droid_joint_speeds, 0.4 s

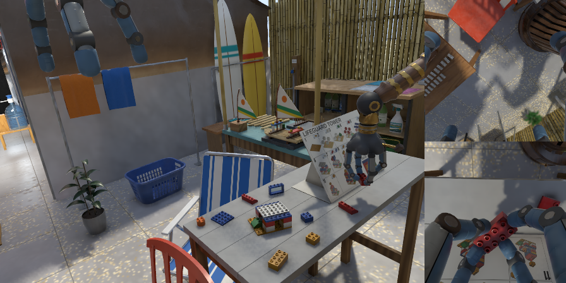R joints 88 80 -138 118 53 -55 3, 377 -466 96, 0 0 -100, 73 68 0, 25, tips 0 -22 178, 38 0 178, 0 22 178, -39 0 178. L joints -27 107 70 135 -116 -92 -21, 367 477 634, 0 0 -100, 0 -100 0, 195, tips 0 110 179, 110 0 179, 0 -110 179, -110 0 179. Torso joints 586. Base. Camera -65 572 642, 75 -57 -33, -63 -77 -10

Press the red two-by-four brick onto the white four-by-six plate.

[-0.34, -0.20, 0.05, 0.22, -0.20, -0.32, 0.29, 0.95, 0.000, 0.000, 0.000, 0.000, 0.000, 0.000, 0.000, 0.000, 0.000, 0.000, 0.000, 0.000, 0.00, 0.00, -0.01, 0.00, -0.01, 0.00, 0.00, 0.00, 0.000, 0.000, 0.000, 0.000, 0.000, 0.000, 0.000, 0.000, 0.000, 0.000, 0.000, 0.000, -0.002, 0.000, 0.000, 0.000]
